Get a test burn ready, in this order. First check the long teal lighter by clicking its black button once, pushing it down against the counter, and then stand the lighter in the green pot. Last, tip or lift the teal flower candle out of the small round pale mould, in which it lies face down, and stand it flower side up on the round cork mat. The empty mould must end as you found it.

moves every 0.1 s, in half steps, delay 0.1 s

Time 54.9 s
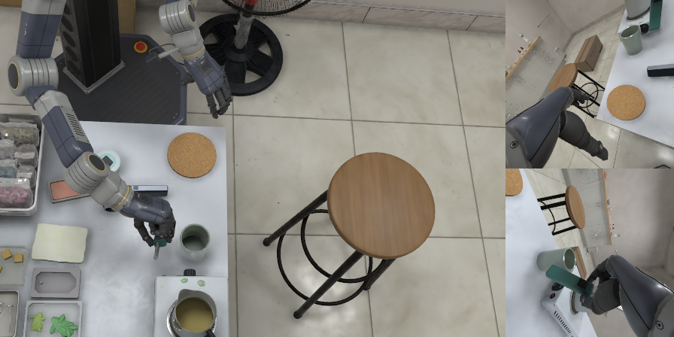C566 R505843351527573437596485525013t515527624i515565625m506544565r490541557l478541553e426826437 L522852444500600500427500569096t515512623i521394624m504394625r487393622l472396602e514836532

R552454516468482499500e505494491
R552460516467482501500
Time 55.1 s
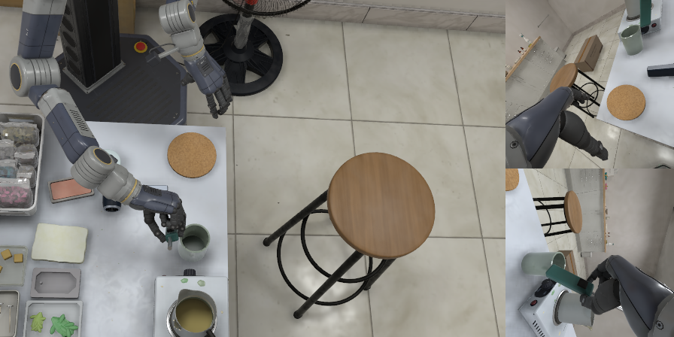C566 R509839352532567433594486531013t515527624i515565625m506545563r490541557l478541552e427826437 L522852444500600500427500569096t515512623i521394624m504394625r487393622l472396602e514836532

R547470513469484501500r500501499
R541484512471486502500
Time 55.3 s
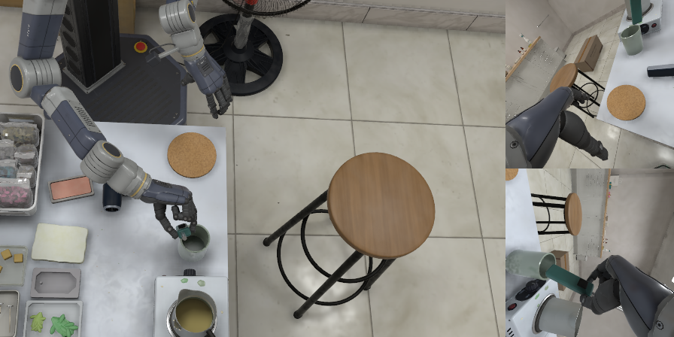C566 R515834353536558427592491539013t515527624i515565625m506545563r490542557l478542551e427825436 L522852444500600500427500569096t515512623i521394624m504394625r487393622l472396602e514836532

R531500511475488502500
R521510509482490501500
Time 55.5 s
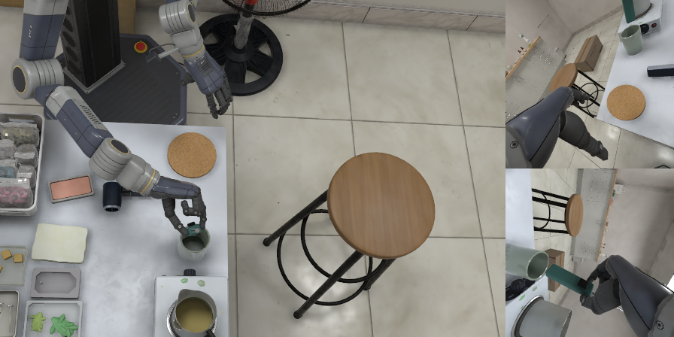C566 R520832354540550423589497545013t515527624i515565625m506545563r490542556l478542551e429825436 L522852444500600500427500569096t515512623i521394624m504394625r487393622l472396602e514836532

R509512505490494500500
R502514502494496499500
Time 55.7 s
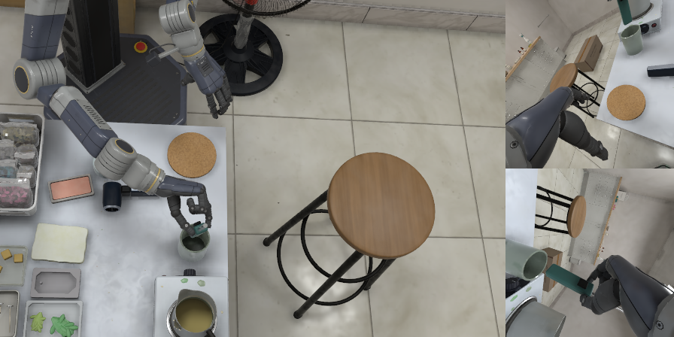C566 R523833355543544421587501549013t515527624i515565625m506545563r490543556l478542551e429826436 L522852444500600500427500569096t515512623i521394624m504394625r487393622l472396602e514836532

hold
hold
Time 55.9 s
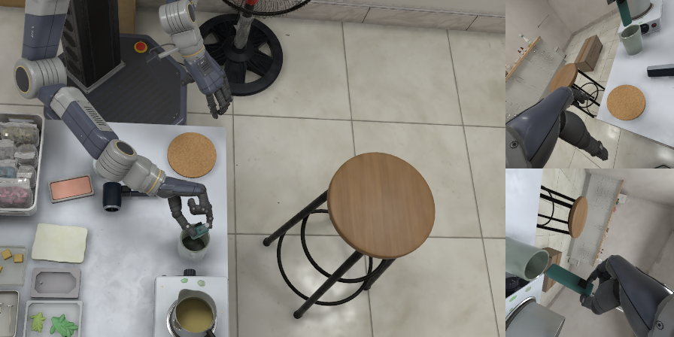C566 R523835355544543421587502550013t515527624i515565625m506545563r490543556l478542551e430826437 L522852444500600500427500569096t515512623i521394624m504394625r487393622l472396602e514836532

hold
R499504504
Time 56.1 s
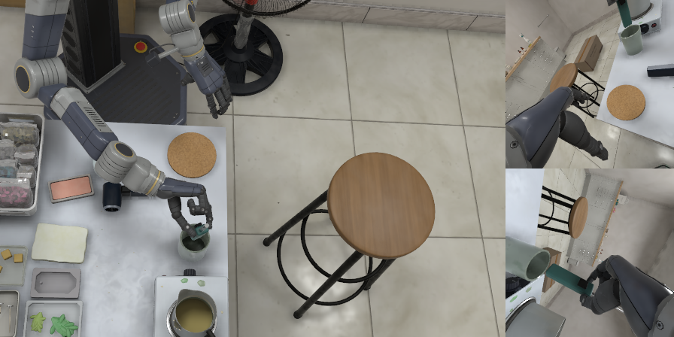C566 R523835355544543421587502550013t515527624i515565625m506545563r490543556l478542551e430826437 L522852444500600500427500569096t515512623i521394624m504394625r487393622l472396602e514836532

R499514506
R499526506498500500500
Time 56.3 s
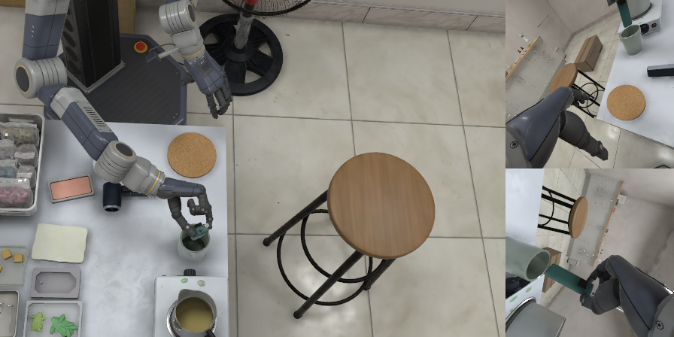C566 R523836355544543421587502550013t515527624i515565625m506545563r490543556l478542551e430827438 L522852444500600500427500569096t515512623i521394624m504394625r487393622l472396602e514836532

R499536506
R499546508498500500500
